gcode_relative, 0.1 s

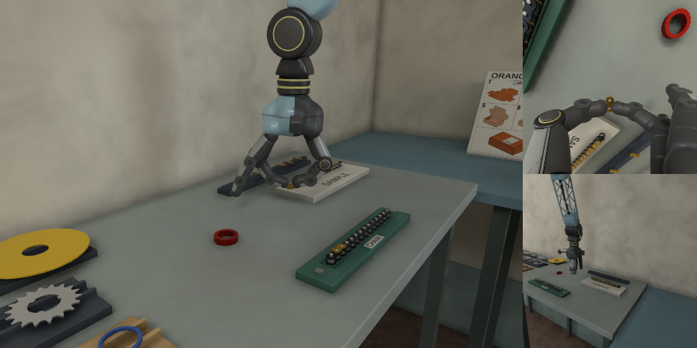R 655 -31 917, 2 0 -100, 79 61 2, 6, tips 0 -16 158, 30 101 173, 0 13 160, -30 101 174. Camera 221 524 1159, 65 -70 -30, -74 -68 0

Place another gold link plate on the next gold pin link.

G91 G1 X-24.7 Y7.8 Z0.3 A0.2 B0.0 C-5.2 S0.0
